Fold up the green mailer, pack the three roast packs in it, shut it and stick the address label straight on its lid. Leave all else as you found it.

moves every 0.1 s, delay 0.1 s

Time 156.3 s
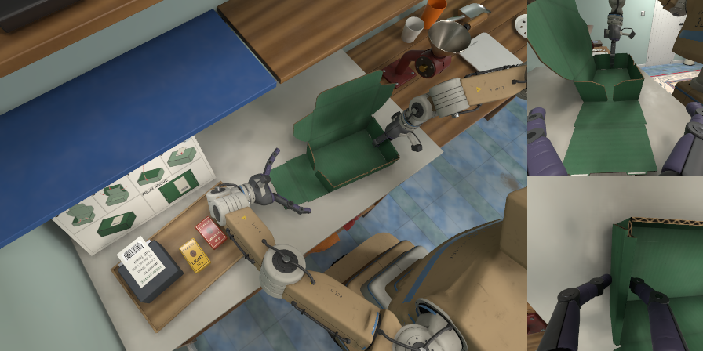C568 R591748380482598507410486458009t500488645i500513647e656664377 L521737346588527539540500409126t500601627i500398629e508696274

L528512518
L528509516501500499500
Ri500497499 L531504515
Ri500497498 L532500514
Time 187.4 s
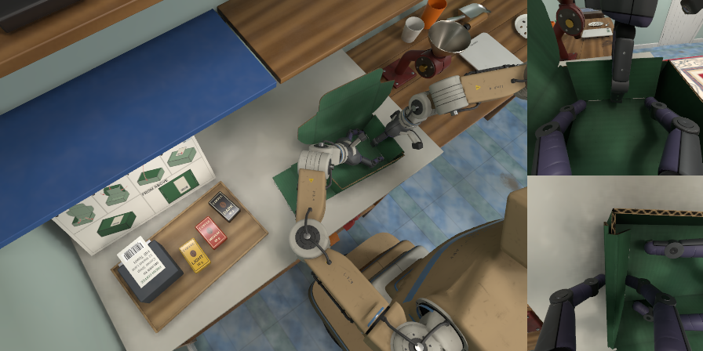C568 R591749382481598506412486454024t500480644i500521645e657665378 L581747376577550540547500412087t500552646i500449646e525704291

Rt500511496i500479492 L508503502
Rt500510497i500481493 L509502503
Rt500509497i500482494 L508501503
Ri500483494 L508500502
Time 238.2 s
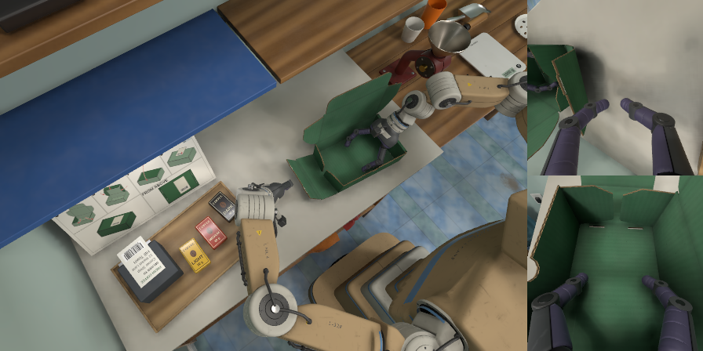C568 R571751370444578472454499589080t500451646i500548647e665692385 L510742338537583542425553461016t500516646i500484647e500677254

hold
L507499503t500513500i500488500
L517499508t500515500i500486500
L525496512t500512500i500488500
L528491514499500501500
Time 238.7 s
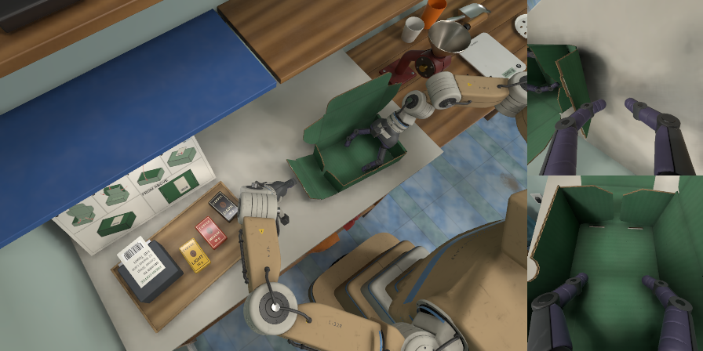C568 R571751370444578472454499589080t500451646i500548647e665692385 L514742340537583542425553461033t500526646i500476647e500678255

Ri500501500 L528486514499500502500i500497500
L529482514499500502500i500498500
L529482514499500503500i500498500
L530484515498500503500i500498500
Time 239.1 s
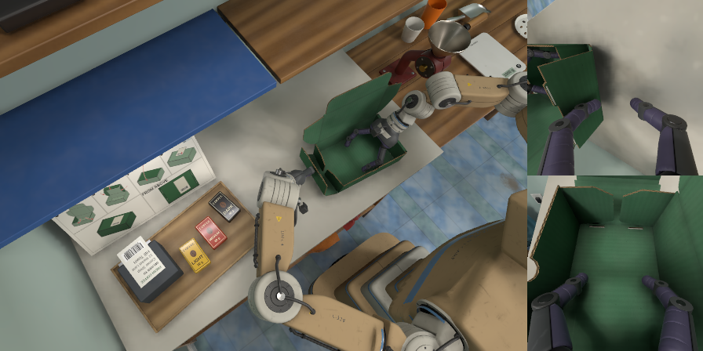C568 R571751370444578472454499589080t500451646i500548646e665692385 L525737346535584541424551460043t500530646i500471647e502675261

L530488515498500502500
L531492515499500502500
Ri500500501 L529497514i500497501e513494519
L526501513i500496501
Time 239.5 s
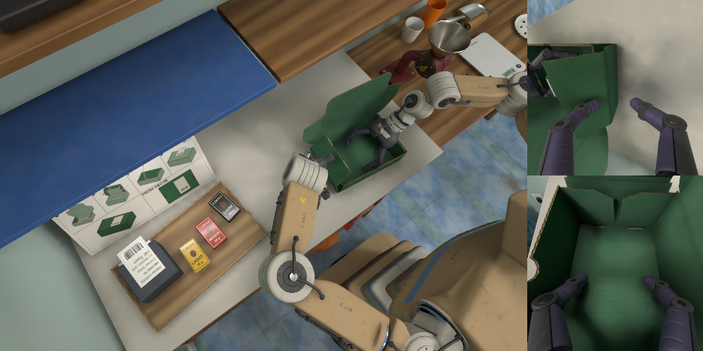C568 R571751370445578471454500589080t500451646i500548646e665692385 L538733352531586539422547459042t500531646i500471646e508671270

Rt500504501 L520505510499501499500
L515510507497502499500
L510514505495502502500i500496501
L506516503493502506500
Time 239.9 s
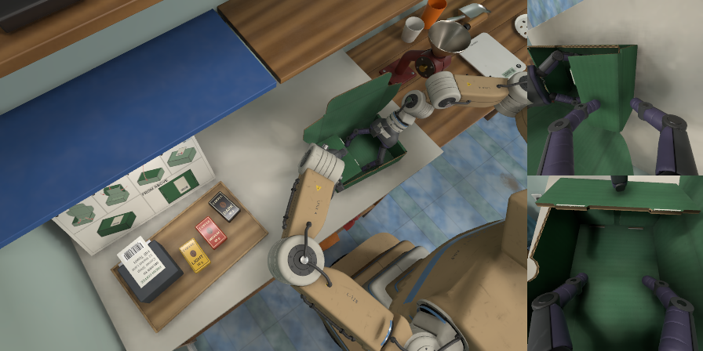C568 R571751370445578471454500589080t500451646i500548646e665692385 L547735357532587537422547459044t500531646i500470646e513671277

Ri500500502 L505515502493501509500
L504514501493500511500
L502510500495500510500i500502500
Rt500505500 L501504500
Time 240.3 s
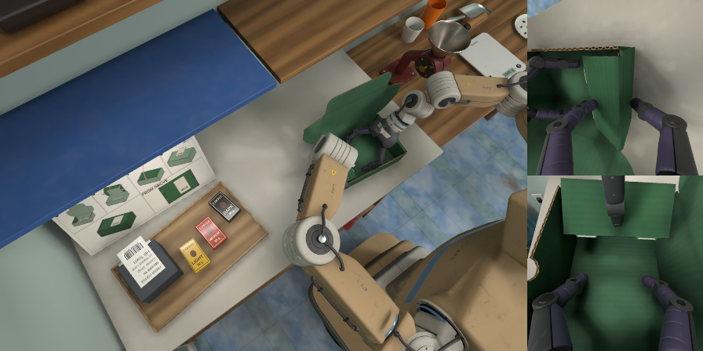C568 R571751370444578472454500589080t500451646i500548647e665692385 L549742358521594526416531456047t500531646i500466647e522669287

L500501500499500502500i500503500
Li500503500
Ri500500501 Li500503500
Li500503500
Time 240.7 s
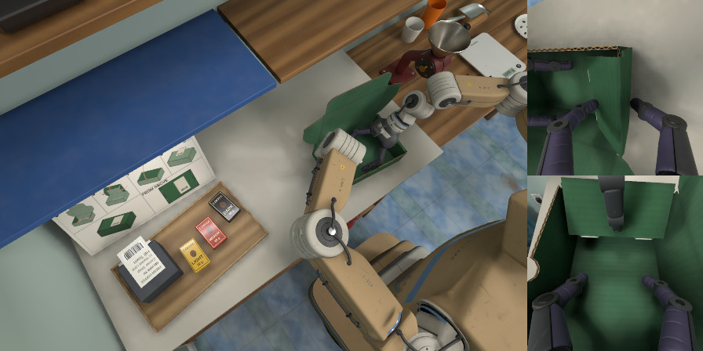C568 R571751370444578472454499589080t500451646i500548647e665692385 L549743358518595525415528455046t500531646i500468647e524669288

L500501499499500501500t500495500i500501500
L501506499498500505500
L501510499497500507500
Ri500501500 L499512499496500507500t500497499i500510498
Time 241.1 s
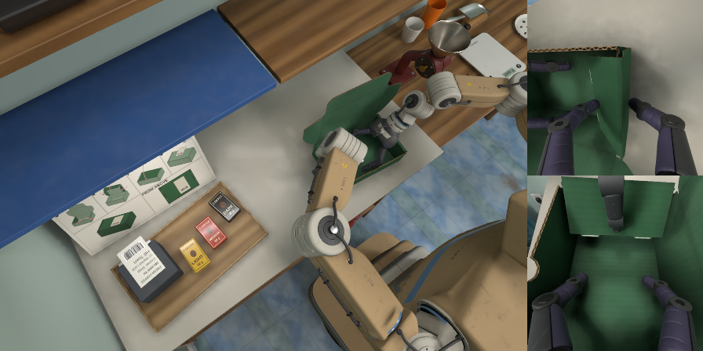C568 R571751370444578472454499589080t500451646i500548647e665692385 L549745358514596523414523455041t500527646i500469647e527669291

L498511499497500506500
L499508498498500505500t500496499i500511498
L499504498t500496499i500508499
Ri500500501 Lt500495499i500508499
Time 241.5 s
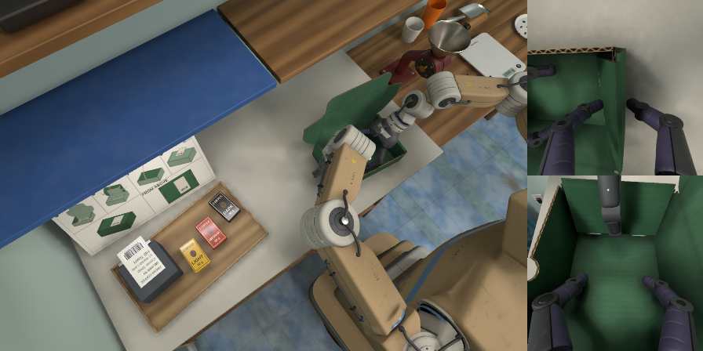C568 R571751370444578471454500589080t500452646i500548646e665692385 L548749358506598519412515454030t500523645i500477645e530670293

L499501499t500495499i500509498
Lt500494499i500510498
Lt500494498i500511497
L500500499t500495499i500510498
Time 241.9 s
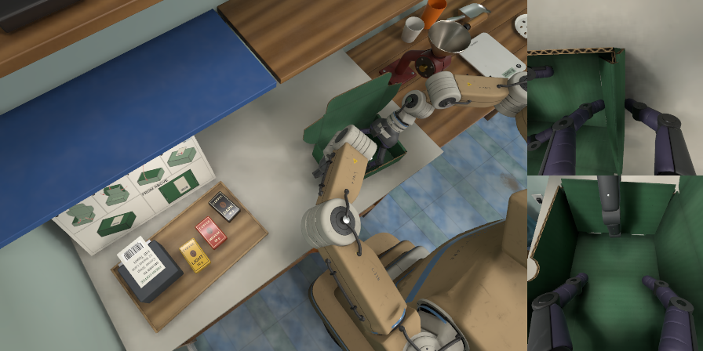C568 R571751370444578471454500589080t500452646i500548646e665692385 L548749358506598519412514454025t500520645i500479645e530670293

Lt500494498i500511497
L499500498t500492498i500515496
L498500498t500490497i500516495
L497500498t500490497i500518494
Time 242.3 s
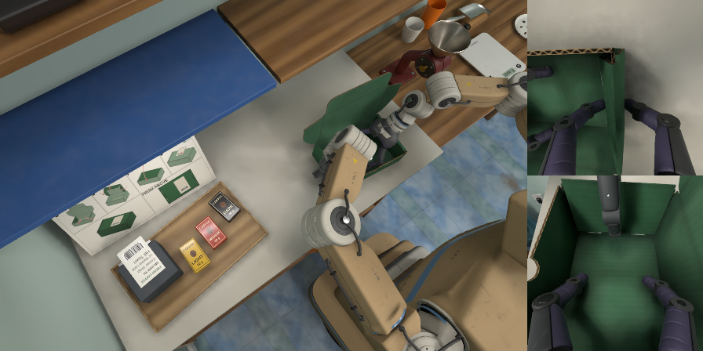C568 R571751370444578471454500589080t500452646i500548646e665692385 L548749358506598519412514454023t500520644i500480645e530670293

Rt500504500 L496500497t500489496i500519493
Ri500499501 L496499497t500489496i500521492
L496498497t500490497i500523491
Lt500490497i500525490
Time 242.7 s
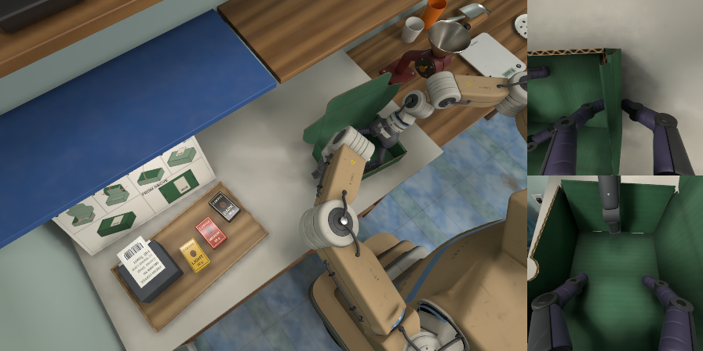C568 R571751370444578471454500589080t500451646i500548646e665692385 L547750357506598519412514454018t500515643i500480645e529670293

L497497497t500490497i500526489
Rt500505500 Lt500489496i500528488
Lt500488495i500530486
Lt500487495i500531485
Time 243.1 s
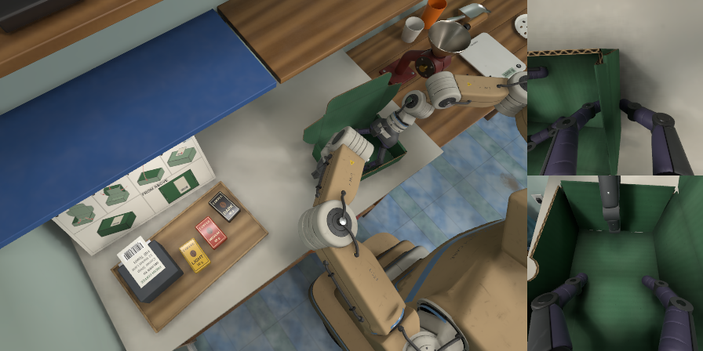C568 R571751370444578472454499589080t500451646i500548646e665692385 L546750357506598519412514454014t500512644i500482646e528670292

Lt500486494i500532484
Li500532483
Lt500486493i500533482
Lt500485493i500533481
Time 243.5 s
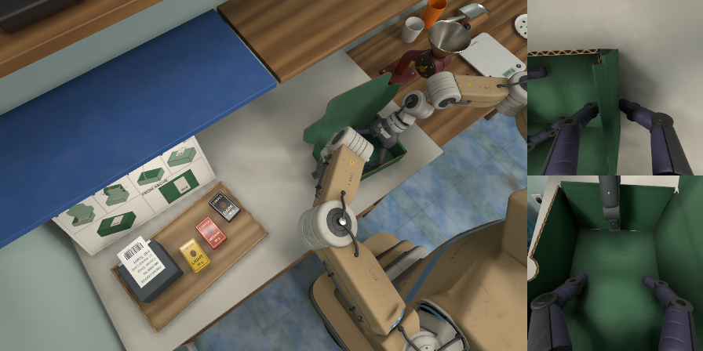C568 R571751370444578472454499589080t500451646i500548646e665692385 L546750357506598518412514454010t500511644i500484646e528670292

Lt500484492i500534480
Rt500505501 Li500535479
Lt500483492i500536478
hold
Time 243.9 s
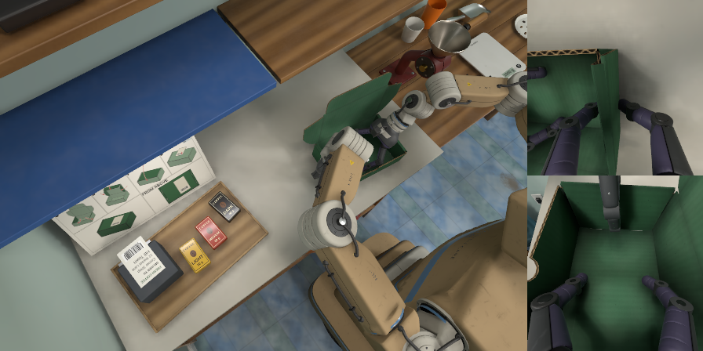C568 R571751370444578472454499589080t500451646i500548646e665692385 L546750357506598518412514454009t500511643i500485646e528670292

hold
hold
R502490499t500507500i500495501
R502470499t500506500i500495500
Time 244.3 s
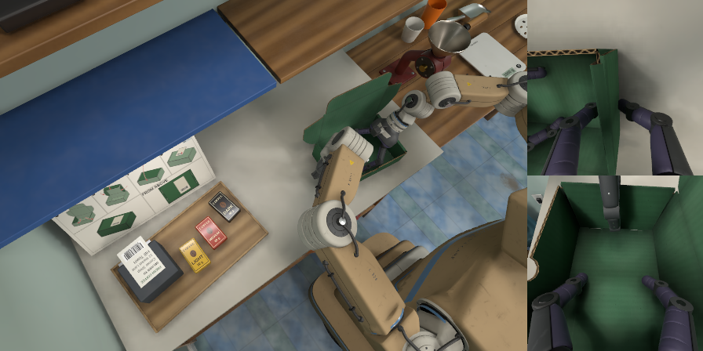C568 R571751370445578471454500589079t500452646i500548647e665691385 L546750357506598518412514454008t500510643i500485646e528670292

R500453498500499500500e498471497
R499453496t500509499i500484498e495471497
R488461491499500503500t500499500i500499500e490480494
R474472485497500505500
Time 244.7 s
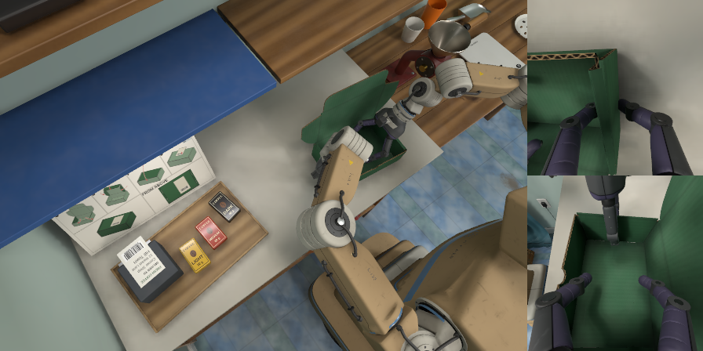C568 R571733370445578471454500589059t500461646i500537646e663680384 L546749357506598519412514454007t500510643i500486646e528670292

R466483481496500507500t500495500
R462492479496500508500e473514492 Li500535477
R465504479497500507500e473521491
R471511483498500506500i500501500e478522491 L501499499500500500500
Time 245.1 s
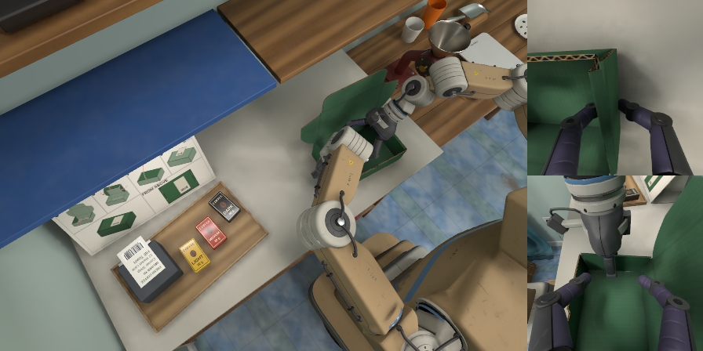C568 R557727363439572467453501588069t500457646i500542647e655682381 L546749357506598518412514454007t500510643i500486646e528670292

R482509489498500504500e486517493
R493503495e493511496
R499501498e498506499 Le501501502
hold
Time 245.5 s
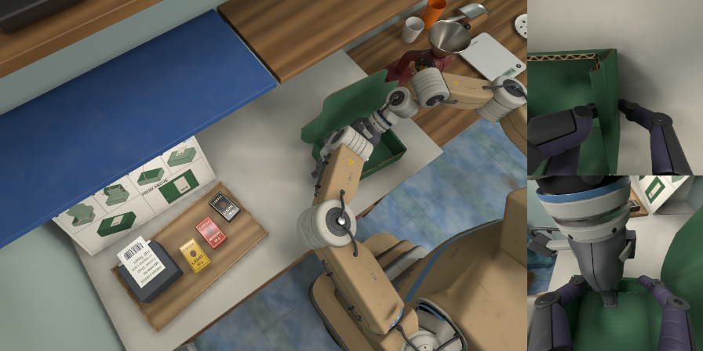C568 R548731358435567465453501588069t500457646i500542647e649689379 L546750357506598518412514454007t500510643i500487646e528670292

hold
L500500498
Lt500487494i500531480
R500500497500499501500 L501501499t500492497i500525486
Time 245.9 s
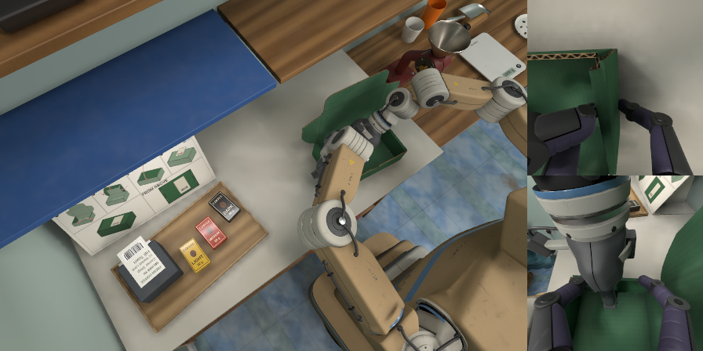C568 R548731358435567465453501588069t500457646i500543647e649689379 L546749357506598518412514454007t500510643i500487646e528669292

R498502496500498501500 L501502499t500496498i500520489
R498504497500498500500 L501502499t500498499i500517491
R500506497 L500502498t500499500i500514493
R501507498 L500502498t500499501i500512494
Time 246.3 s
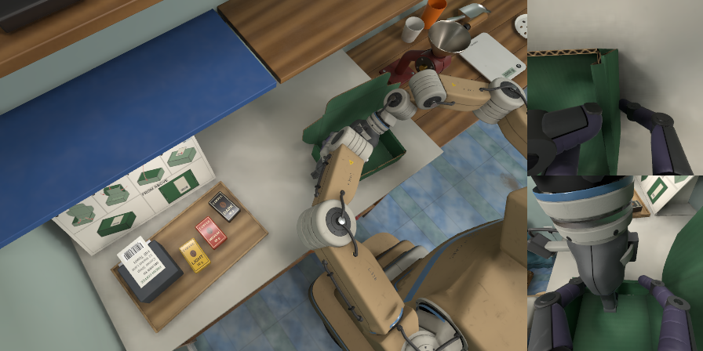C568 R548732357435567464451500587069t500457646i500543647e648689378 L546750357506598518412514454008t500512644i500487645e528670292

R501506499 Lt500499500i500509495
R501507500 Li500507497
R501509500 Li500506497
Ri500501500 Li500505498
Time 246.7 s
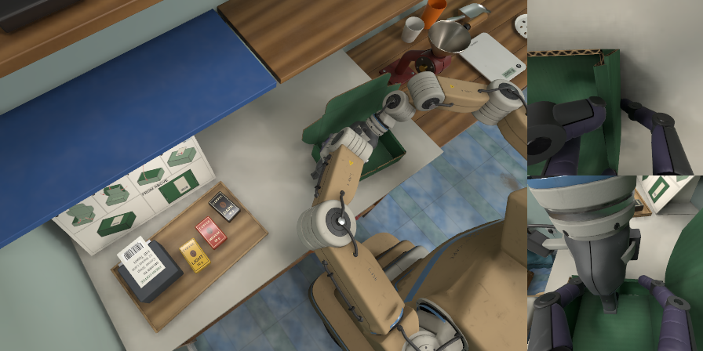C568 R548734357435566463451501587070t500456646i500542646e648691378 L546751357506598519412514454010t500514645i500488644e528670292

Li500506498
Rt500501501 Lt500498500i500505498
hold
Ri500502501 Li500504499
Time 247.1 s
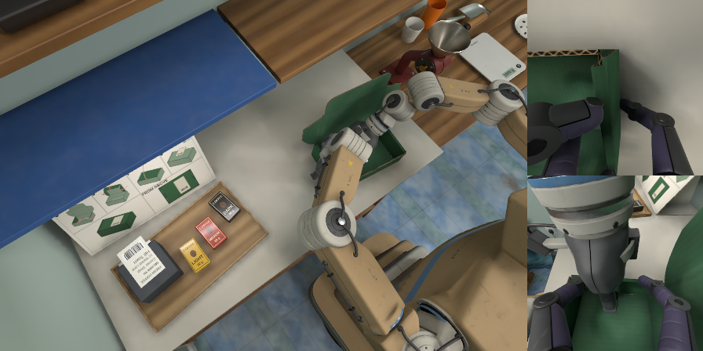C568 R548734357435566462451501587070t500456646i500542646e648691378 L546751357506598518412514454009t500514645i500488644e528670292

Lt500497499i500505498
Lt500490496i500515493
Lt500481491i500527485
Ri500503501 Lt500478489i500531481
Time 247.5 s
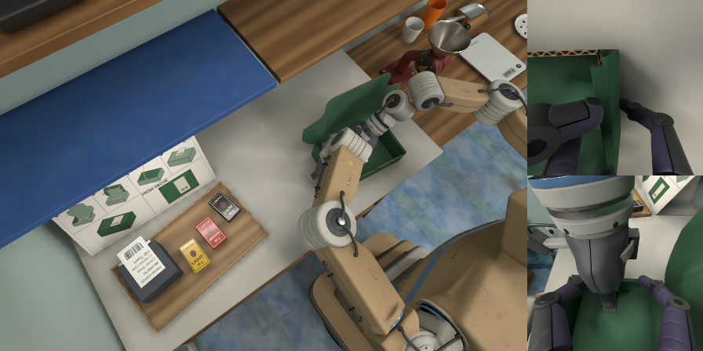C568 R548734357435566462450500587069t500456646i500542646e648691378 L546751357506598518412514454004t500512644i500491643e528671292

Lt500478489
hold
Li500529482
hold
Rt500502501
Ri500504501
Ri500504500
hold
R501509499 Lt500484493i500522488
R501510499t500501500 L501499499t500488495i500517492
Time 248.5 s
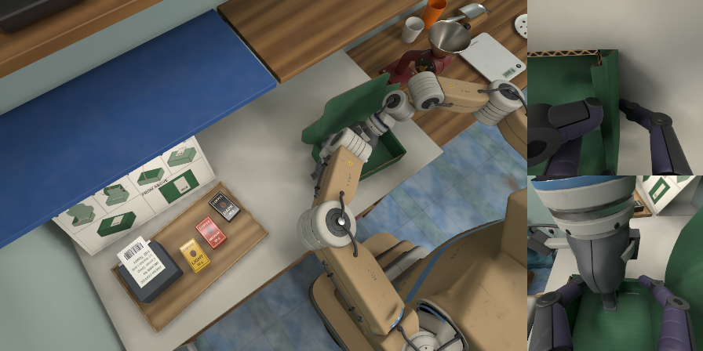C568 R548734357435566462450501587069t500457647i500542647e648691378 L546751357506598518412514454003t500511644i500491643e528670292

R501511499 L501500499t500490496i500514494
R501512500 Lt500492497i500511495
R501513500 Lt500493497i500509496
L501501500t500494498i500508497
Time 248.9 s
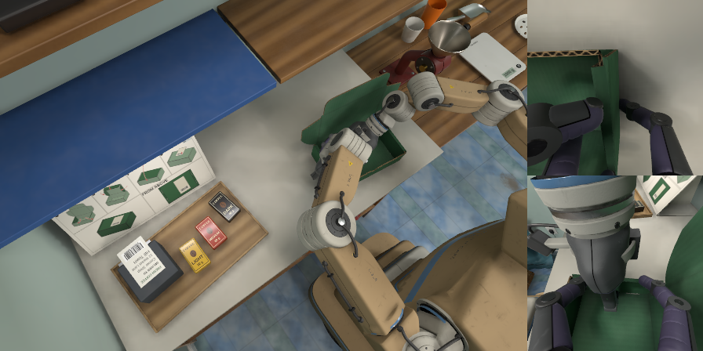C568 R548734357434565462450500587070t500457646i500543646e648691378 L546751356506598518412514454004t500512645i500491644e528671292

R501513499 Li500507497
Lt500495498
Li500506498
R501513500
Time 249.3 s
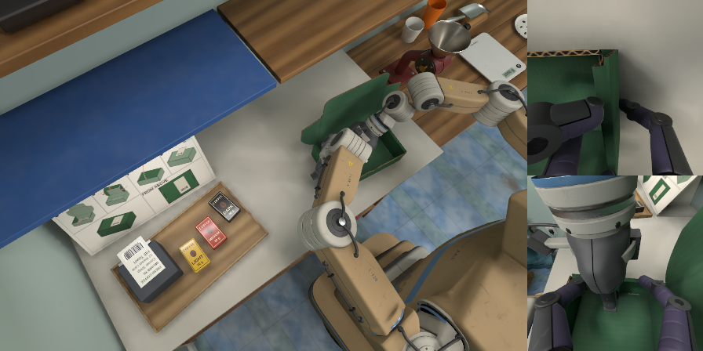C568 R547734357434565462450500587070t500457646i500543646e648692378 L546751357506598518412514454005t500512645i500491644e528671293

hold
Ri500504501 Li500506498
hold
Lt500496499
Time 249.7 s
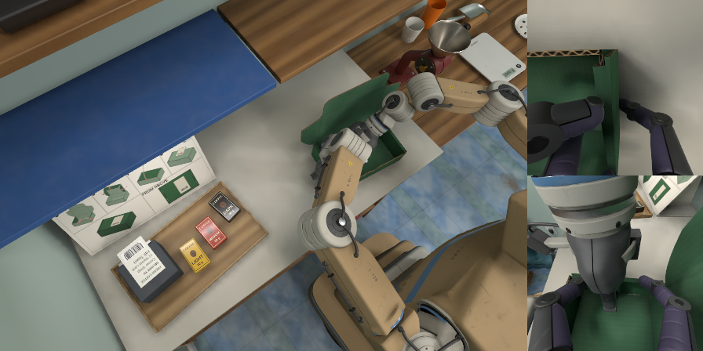C568 R547734357434565462450500587070t500457646i500543646e648692378 L546751356506598518412514454005t500512645i500490645e528671293

hold
hold
hold
Ri500504502
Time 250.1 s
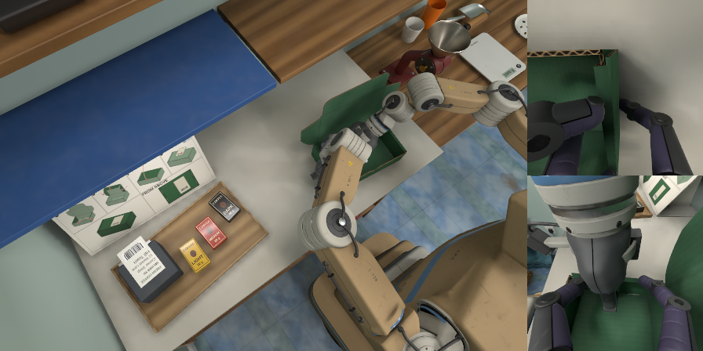C568 R547734357434565462450499587070t500457646i500543646e648692378 L546751357506598518412514454005t500512645i500490645e528671293

hold
Lt500496499i500504498
L501500499t500498499i500502499
Rt500501500i500505501 L501499499t500501500i500499500
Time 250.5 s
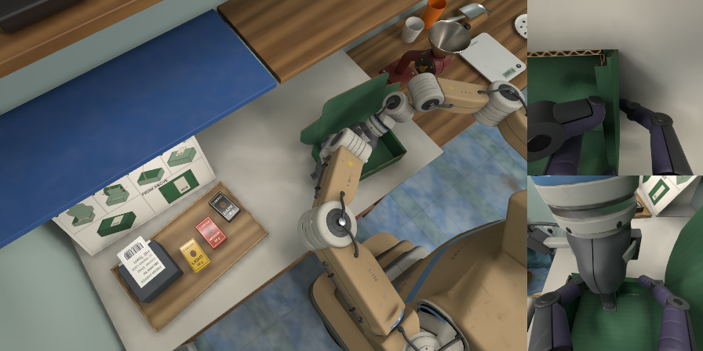C568 R547734357434565463450499587069t500456646i500542647e648692378 L546751356506598518412514454005t500512645i500490645e528671293

hold
Rt500501500
Ri500506501
hold
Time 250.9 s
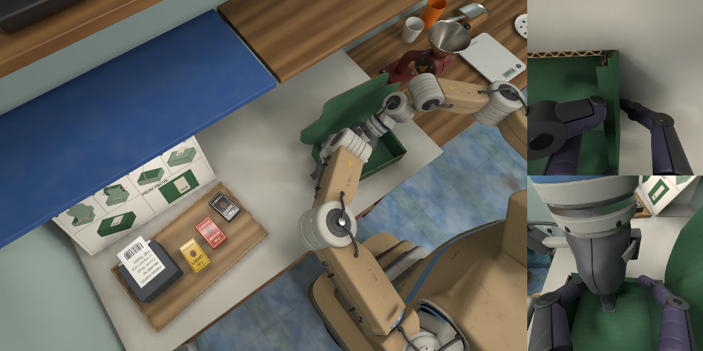C568 R547734357434565463450498587069t500456646i500542647e648692378 L546751356506598518412514454008t500514645i500489645e528671292

hold
Lt500499500
Ri500507500
R502511499 Lt500498500
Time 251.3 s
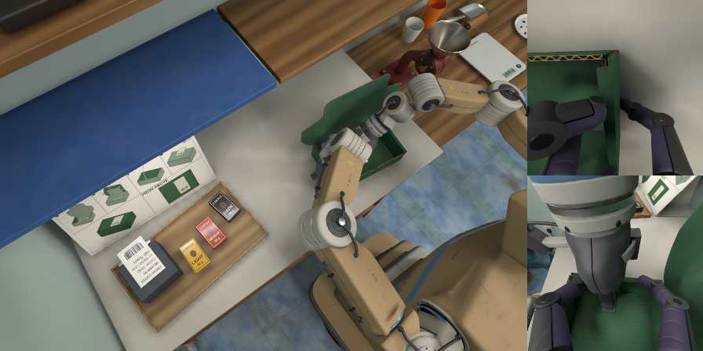C568 R547734357434565463451498587069t500456646i500542647e648692378 L546751356506598518412514454008t500514645i500489645e528671292

R502507499
R501502499500501497500
R501498499 Li500502499
R501493500 Lt500499499
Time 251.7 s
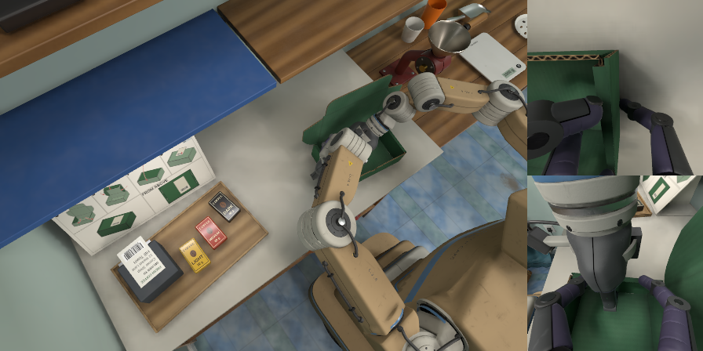C568 R548734357435566464450499587070t500457646i500543646e648691378 L546751356506598518412514454008t500513645i500488645e528671292

R502490499
R503490499i500497500
R502494499t500499500i500495500
L501499499
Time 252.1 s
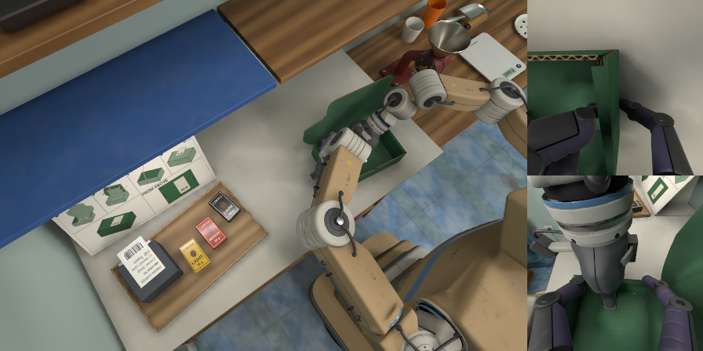C568 R548731358435567464451500587073t500457646i500547647e648689378 L546751357506598518412514454008t500513645i500489645e528670292

hold
L501499499i500503499
hold
hold
Lt500498500
Li500503499
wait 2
R486488510500506500500 Lt500497499i500505499
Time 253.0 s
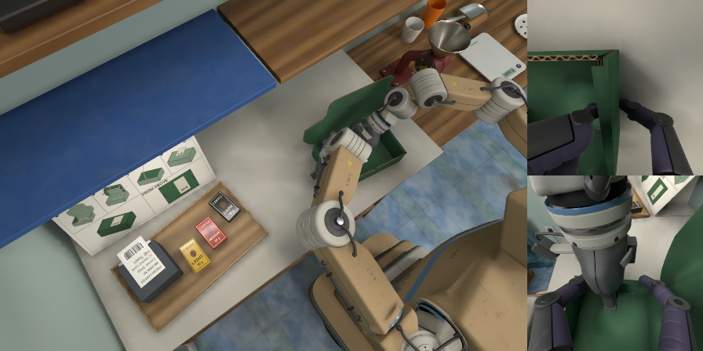C568 R548731357435567464451500587071t500456646i500544647e648689378 L546751357506598518412514454007t500513645i500489645e528670292

R475477521501512499500 Lt500488495i500518492
R494475524502511496500 Lt500479489i500529483
R518474527504507494500t500508500 L502502497t500478488i500532480
R537477530509500492500t500517501 L494505498501502503500t500477488i500532480
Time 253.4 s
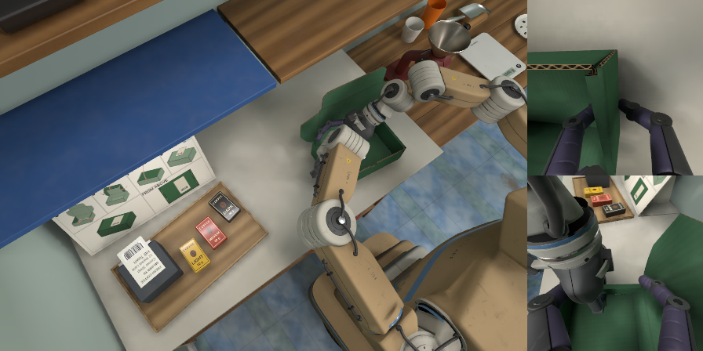C568 R545723365435572474462499593086t500440645i500543647e645681375 L546750358508598516413515453003t500510644i500491645e531670294

R546483531514493492500t500523501 L482504499504503503500t500478488
R541490524519486493500t500523500i500501499 L477501502506505501500
R531492517523481494500t500503500i500502499 L476500503504504500500
R525493515525478495500t500496500 L477499503502504500500
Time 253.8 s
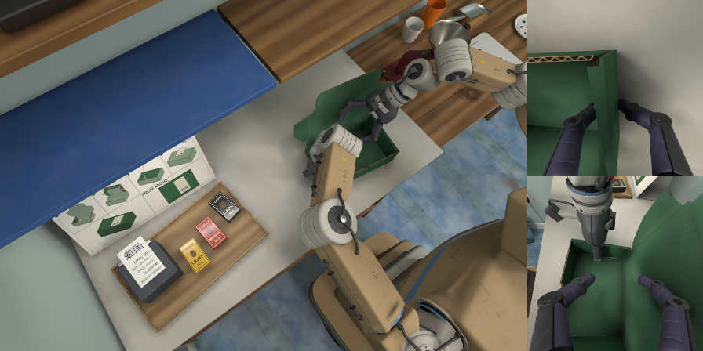C568 R560718376444581484450482585062t500463646i500542647e651673377 L538751358507598517411513457003t500510644i500491645e529671293

R521494513525478497500t500494500e509479497 L478499503501504500500
R518495511524479498500t500496500e511481498 L480498504501503500500
R516496510521482498500 L482498504501503501500
R510497506514488498500i500499500 L488499502
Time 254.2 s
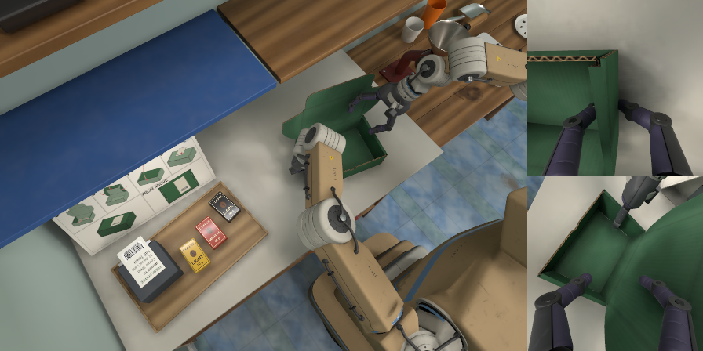C568 R569716383450586498426458553070t500457646i500544646e656664377 L529751360508598517409514462003t500510644i500491645e529672293

R504498502506495499500 L495499499
R501498499502498500500
hold
hold
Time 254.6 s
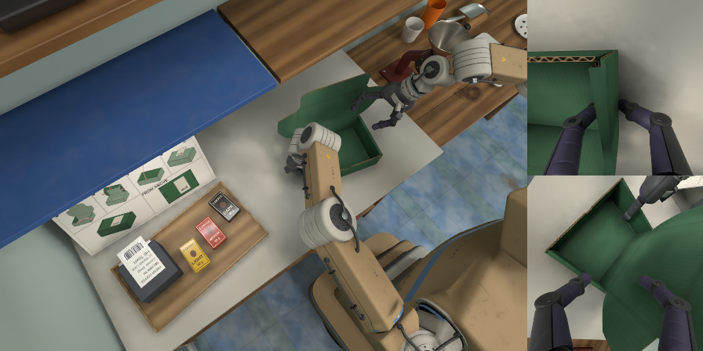C568 R570716384450587502422454543070t500457646i500543646e658662377 L526751361508598518408514463003t500510644i500491645e529672294

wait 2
L501499497
hold
L501499497
hold
